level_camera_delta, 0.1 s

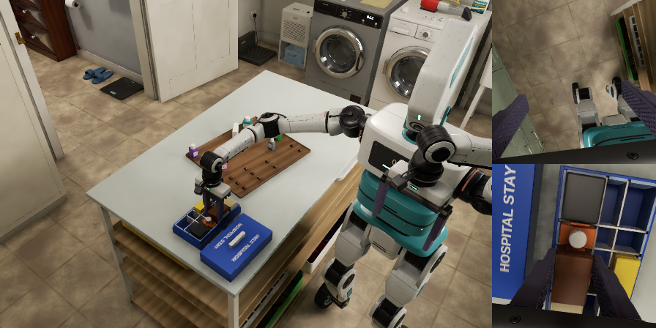R -106 1183 1057, 0 100 0, -80 0 60, 48. L 387 776 654, 0 100 0, -67 0 74, 128. Base. Camera 1259, 1 66 75, 100 -1 0

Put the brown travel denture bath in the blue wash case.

R500505500500500500490 L500500500
